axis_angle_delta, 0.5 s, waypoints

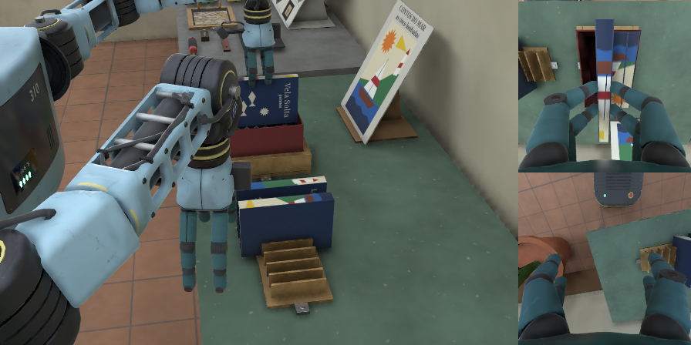R 392 -125 283, 0 0 -100, 0 100 0, 112, tips 19 -66 131, 19 66 131, -19 66 131, -19 -66 131. L 412 530 226, 1 -1 -100, -19 98 -1, 11, tips 19 13 130, 19 -14 130, -19 -14 131, -19 13 130. Base. Camera 496 -691 764, -6 84 -55, 100 6 -2

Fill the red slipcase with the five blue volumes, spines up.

right position: 0.0 0.0 0.0
left position: -0.2 0.6 -7.0; rotation: 0.22 -0.96 0.20 0.1; gripper: 0.0; thumb: 0.0 -2.3 -1.2; index: 0.0 3.7 -2.5; middle: 0.0 3.6 -2.4; ring: 0.0 -3.5 -2.4
base: 0.0 0.0 0.0
